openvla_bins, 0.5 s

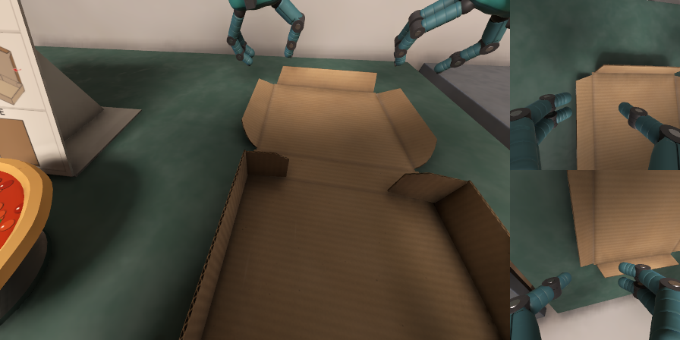R 308 -202 328, -13 29 95, -97 -23 -6, 65, tips 0 -42 140, 12 40 142, -12 40 142. L 27 -239 364, 25 35 90, 95 9 -30, 65, tips 0 42 141, 12 -40 142, -12 -40 142. Base. Head 0 50. Camera 218, 0 -64 -77

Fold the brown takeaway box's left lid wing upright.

124 146 152 129 123 129 132 128 128 128 128 128 128 128 128 128 130 144 152 127 135 125 131 128 128 128 128 128 128 128 128 128 128 128 128 128 128
